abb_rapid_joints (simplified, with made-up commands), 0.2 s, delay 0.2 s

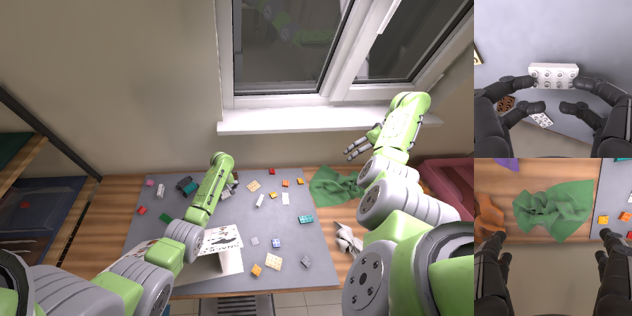R joints 39 71 -21 54 132 132 3, 565 -582 273, 0 0 -100, 0 100 0, 126, tips 18 -74 147, 18 74 147, -18 74 147, -18 -74 147. L joints -20 15 19 56 32 -107 -8, 541 36 55, 5 2 -100, -47 88 -1, 47, tips 18 32 131, 18 -31 131, -18 -17 127, -18 16 127. Torso joints 814. Base. Camera 110 -7 873, 61 -3 -79, -5 -100 0
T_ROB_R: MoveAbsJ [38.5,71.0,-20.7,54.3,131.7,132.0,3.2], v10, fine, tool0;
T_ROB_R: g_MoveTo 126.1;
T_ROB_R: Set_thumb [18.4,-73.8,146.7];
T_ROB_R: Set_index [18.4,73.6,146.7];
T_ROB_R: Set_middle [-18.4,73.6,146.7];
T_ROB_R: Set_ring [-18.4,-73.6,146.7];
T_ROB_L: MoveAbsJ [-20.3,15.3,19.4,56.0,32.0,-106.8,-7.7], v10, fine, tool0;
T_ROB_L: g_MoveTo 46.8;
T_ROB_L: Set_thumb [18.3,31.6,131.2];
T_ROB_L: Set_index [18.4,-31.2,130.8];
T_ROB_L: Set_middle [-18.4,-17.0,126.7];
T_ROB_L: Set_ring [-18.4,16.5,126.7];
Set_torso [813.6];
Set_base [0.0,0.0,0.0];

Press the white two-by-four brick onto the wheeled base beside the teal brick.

T_ROB_R: MoveAbsJ [38.5,70.9,-20.7,54.5,131.6,132.2,3.1], v10, fine, tool0;
T_ROB_L: MoveAbsJ [-17.3,14.0,22.8,57.8,34.9,-112.5,-7.0], v150, fine, tool0;
T_ROB_L: g_MoveTo 32.2;
T_ROB_L: Set_thumb [18.3,23.6,127.5];
T_ROB_L: Set_index [18.4,-18.5,126.1];
T_ROB_L: Set_middle [-18.4,-17.2,126.6];
T_ROB_L: Set_ring [-18.4,17.2,126.7];
Set_base [0.0,0.1,0.0];
